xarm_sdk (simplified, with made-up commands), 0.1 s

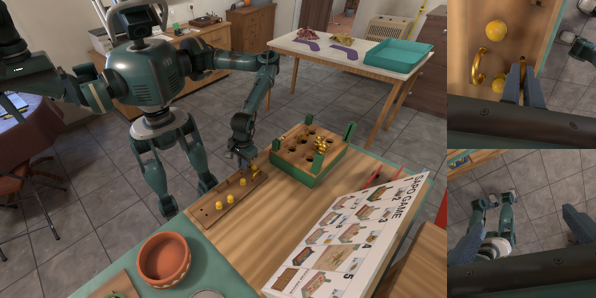R 329 -318 444, 0 0 -100, 0 -100 0, 110. L 470 151 64, 0 0 -100, -99 -17 0, 7. Base. Camera 954 -198 712, -64 36 -68, 54 84 -7
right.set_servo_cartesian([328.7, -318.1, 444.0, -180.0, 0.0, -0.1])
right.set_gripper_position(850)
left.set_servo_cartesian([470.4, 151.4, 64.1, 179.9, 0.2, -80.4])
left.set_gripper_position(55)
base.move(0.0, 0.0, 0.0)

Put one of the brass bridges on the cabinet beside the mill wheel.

right.set_servo_cartesian([328.6, -318.1, 444.0, -180.0, 0.0, -0.1])
left.set_servo_cartesian([480.9, 162.1, 102.1, 179.8, 0.2, -80.4])
left.set_gripper_position(3)
base.move(0.0, 0.1, 0.0)
